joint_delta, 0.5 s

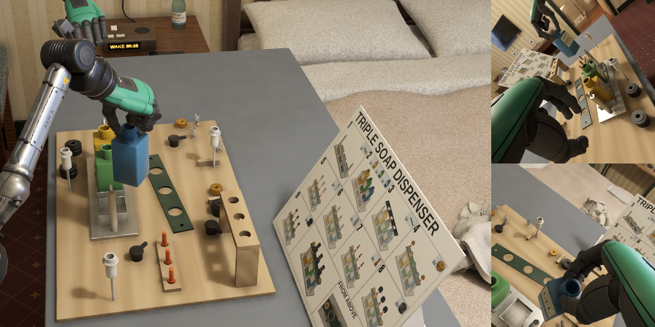R joints 97 47 -53 107 78 -87 47, 539 -108 249, -6 24 -97, 97 24 0, 19, tips 15 30 124, 24 63 125, 6 65 125, -10 43 56, -22 42 51. L joints 112 82 -83 101 139 -74 -62, 476 277 202, 13 -27 -96, -16 94 -28, 31, tips 15 -23 124, 24 -70 125, 6 -70 125, -10 -40 66, -22 -39 59. Torso joints 169. Base. Camera 483 -1174 902, 20 80 -56, 98 -22 4

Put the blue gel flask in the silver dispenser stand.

R444460510482627553247485t501515496i499494498m500492497r500500500l501499500 L501500501500500499501501t500500500i500500500m500500500r500500500l500500500 B500500500
